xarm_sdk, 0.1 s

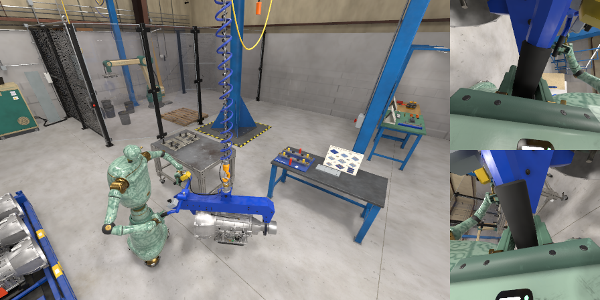R 381 -206 211, 21 94 -27, 46 -34 -82, 33. L 392 211 212, 18 -90 -40, -45 -43 78, 33. Base. Camera 1047 -1391 1616, -8 86 -50, 100 9 0
right.set_servo_cartesian([381.5, -206.0, 210.9, -108.2, -30.4, -2.9])
right.set_gripper_position(259)
left.set_servo_cartesian([392.0, 211.1, 211.7, 116.9, -28.6, -2.4])
left.set_gripper_position(255)
base.move(0.0, 0.0, 0.0)

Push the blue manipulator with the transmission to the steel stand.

right.set_servo_cartesian([388.4, -206.9, 208.6, -108.0, -30.4, -2.8])
right.set_gripper_position(3)
left.set_servo_cartesian([397.9, 211.1, 210.6, 117.3, -28.5, -2.4])
left.set_gripper_position(2)
base.move(7.4, -4.6, 0.3)
